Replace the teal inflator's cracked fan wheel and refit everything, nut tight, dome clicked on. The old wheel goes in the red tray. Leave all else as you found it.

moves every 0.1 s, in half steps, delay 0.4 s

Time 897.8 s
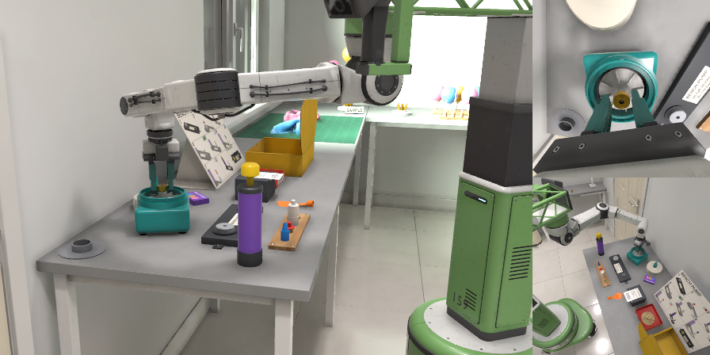C515 R428609614501600500595500531036e473535547

hold
hold
hold
hold
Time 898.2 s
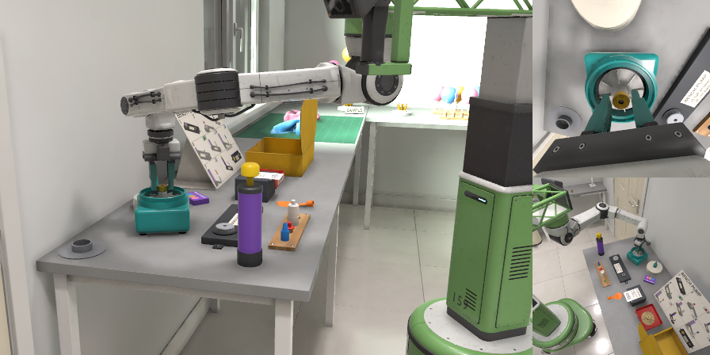C515 R428609614500600500594500533036e473535547

hold
R500500500500546500500e500496500
R500500500500592500500
R500500500500608500500e499500503
R500500500500610500500
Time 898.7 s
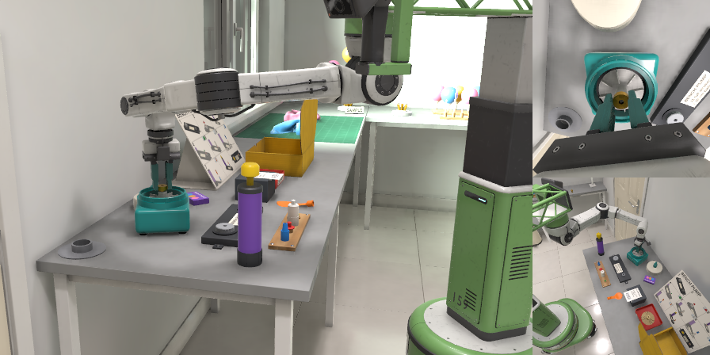C515 R428609614500600500594500533026e473535547

R500500500500610500500e499500503
R500500500500610500500
R500500500500610500500e500498500
R500500500500610500500
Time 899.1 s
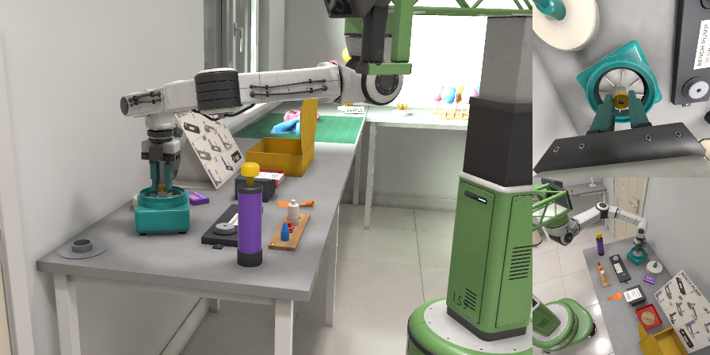C515 R428609614500600500596500471026e473535547

R500500500500610500500
R500500500500610500500e499498503
R500500500500612500500
R500500500500612500500
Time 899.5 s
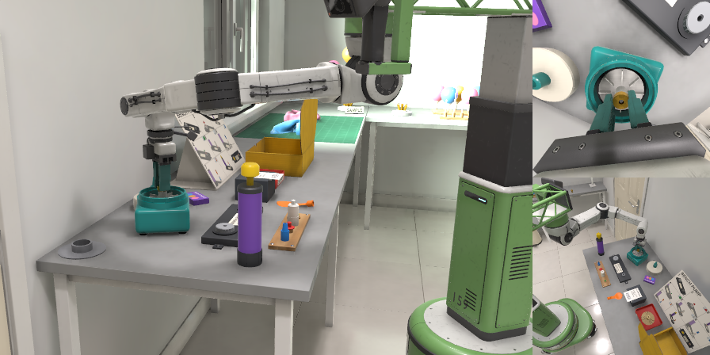C515 R428609614500600500544500410026e473535547

R500500500500610500500e500500500
R500500500500610500500
R500500500500610500500e500498500
R500500500500610500500
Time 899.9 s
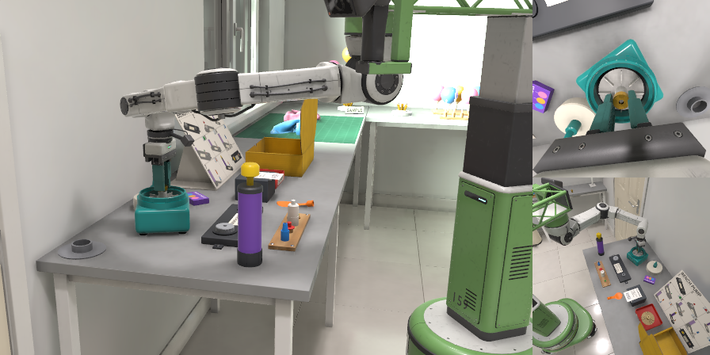C515 R428609614500600500465500407026e473535547

R500500500500610500500e500498500
R500500500500610500500
R500500500500610500500e500498500
R500500500502610499500
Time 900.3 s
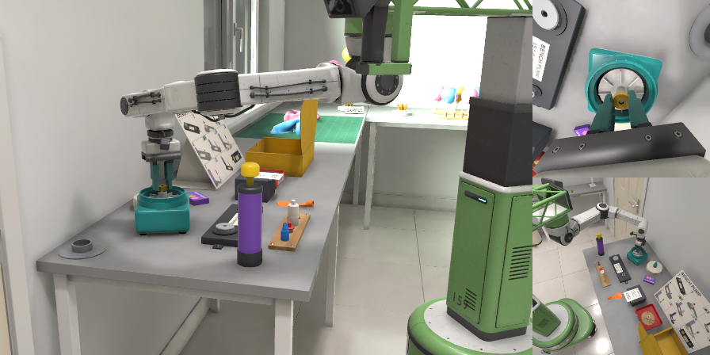C515 R428609614500600500408500462026e473535547

R500500500500612500500e500500500
R500500500500612500500
R500500500500610500500e500498500
R500500500500606500500
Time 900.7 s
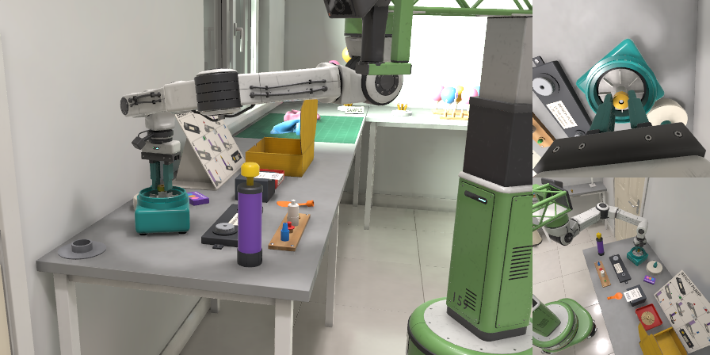C515 R428609614500600500409500541026e473535547

R500500500500582500500
R500500500500558500500
R500500500500546500500e500496500
R500500500500544500500
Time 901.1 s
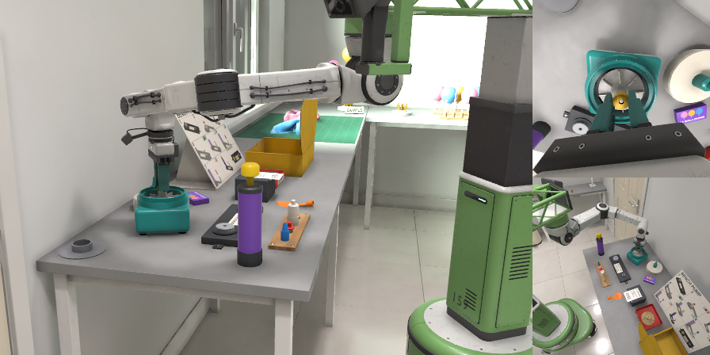C515 R428609614500600500468500595026e473535547

R500500500500544500500
R500500500500542500500
R502500499500528500500
R500500500500498500500
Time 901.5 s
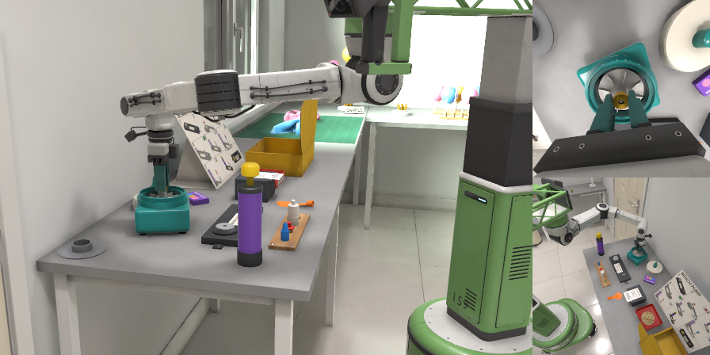C515 R428609614500600500510500599026e473536547

hold
hold
hold
hold
